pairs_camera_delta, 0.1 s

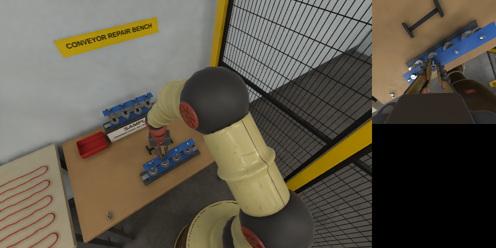R -118 156 876, 0 62 78, 100 -5 5, 13. Base. Camera 937, 0 -62 -78

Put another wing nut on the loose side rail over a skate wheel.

position x=+0 y=+1 z=+0 rotation rx=-0.1 ry=+16.5 rz=+20.8 grip=-7 | base forward=+0 left=+0 turn_left=+0.0
